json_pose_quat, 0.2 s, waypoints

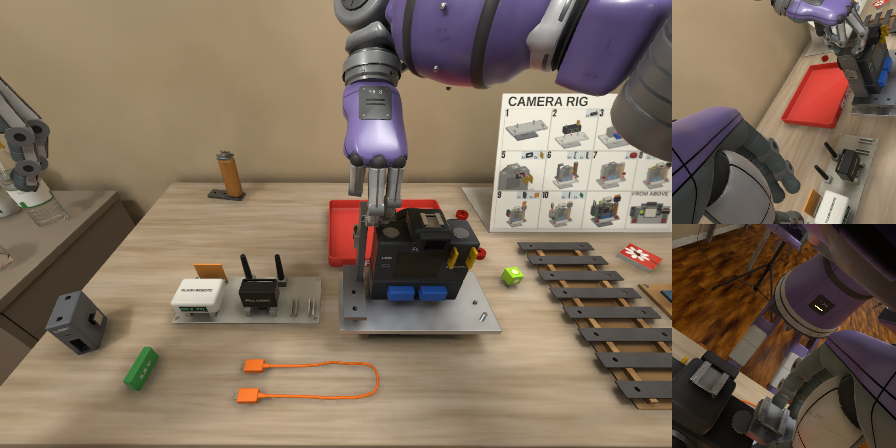R 480 -51 226, 0 2 -100, -100 2 0, 26, tips 15 26 124, 23 67 125, 6 68 125, -10 43 56. L 388 276 319, 0 0 -100, -77 64 0, 14, tips 15 -32 124, 23 -61 126, 7 -62 125, -10 -40 66. Base. Head 0 40. Camera 189 0 439, 77 0 -64, 0 -100 0
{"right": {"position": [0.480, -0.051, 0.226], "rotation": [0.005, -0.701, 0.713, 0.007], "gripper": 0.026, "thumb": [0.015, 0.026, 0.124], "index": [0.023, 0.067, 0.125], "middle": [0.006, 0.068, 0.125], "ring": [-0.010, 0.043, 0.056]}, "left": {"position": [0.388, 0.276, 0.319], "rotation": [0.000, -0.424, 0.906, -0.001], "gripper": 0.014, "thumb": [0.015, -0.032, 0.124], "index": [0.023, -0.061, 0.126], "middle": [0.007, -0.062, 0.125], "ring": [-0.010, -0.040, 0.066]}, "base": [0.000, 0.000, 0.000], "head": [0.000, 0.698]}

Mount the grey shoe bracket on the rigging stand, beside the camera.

{"right": {"position": [0.480, -0.052, 0.223], "gripper": 0.011, "thumb": [0.017, 0.053, 0.114], "index": [0.022, 0.053, 0.121], "middle": [0.006, 0.055, 0.120]}, "left": {"thumb": [0.014, -0.032, 0.124]}}
